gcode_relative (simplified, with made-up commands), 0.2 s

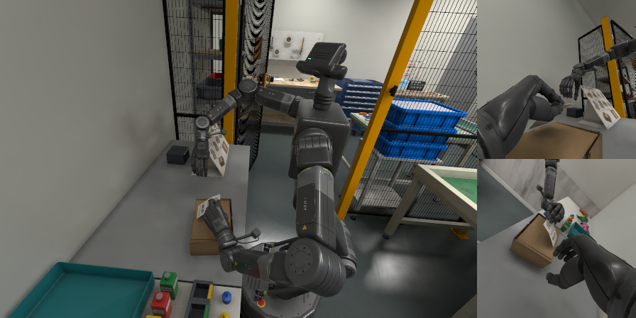R 438 83 977, -6 16 -98, -32 93 17, 40, tips 15 19 125, 21 74 125, 4 74 125, -12 75 122, -28 77 109. L 318 243 953, 38 -89 -25, -56 -1 -83, 0, tips 14 -40 124, 23 -49 125, 6 -52 125, -10 -43 56, -22 -42 51. Base. Camera 102 849 1523, 20 -85 -49, -96 -26 5

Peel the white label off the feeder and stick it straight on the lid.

T1 G91 G1 X0.0 Y0.0 Z0.0 A0.0 B0.0 C0.0 S39.7
T2 G91 G1 X-0.8 Y-0.6 Z-4.0
